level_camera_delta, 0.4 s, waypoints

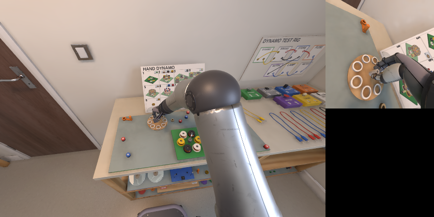R -34 501 435, 0 100 0, -59 0 81, 9, tips 13 28 105, 20 50 106, 5 50 106, -8 34 55. Base. Camera 544, 0 69 72, 100 0 0

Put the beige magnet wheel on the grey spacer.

R501486499500500500491t501509497i499495499m500496498r500500497 B500500500
